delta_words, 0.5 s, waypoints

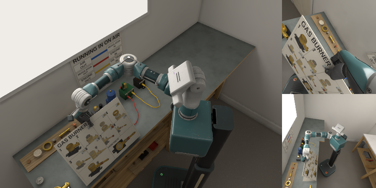R -304 980 608, 42 89 -15, -83 45 34, 0, tips 15 40 124, 21 53 126, 3 49 125, -13 45 120, -26 48 109. Base. Camera 1227, -2 77 64, 100 3 0

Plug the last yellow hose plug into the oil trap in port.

R left 1 down 1 tipaway 0 open 1t495537478i497474486m501490494r501497499l499500500 B500500500
